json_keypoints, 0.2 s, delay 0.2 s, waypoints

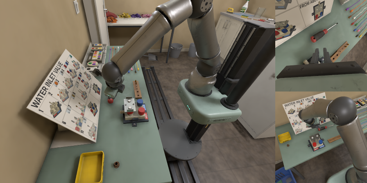R 553 52 926, 2 -49 -87, -47 -78 42, 14. Base. Camera 515 555 1379, -11 -73 -67, -99 13 3
{"arm": {"points": [550.4, 110.2, 1030.8, 561.1, 65.3, 918.7, 544.9, 38.6, 933.1]}, "base": [0.0, 0.0, 0.000]}

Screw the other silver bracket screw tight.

{"arm": {"points": [567.6, 105.5, 1013.9, 563.7, 44.0, 909.5, 571.4, 17.7, 930.4]}, "base": [0.0, -0.3, 0.000]}
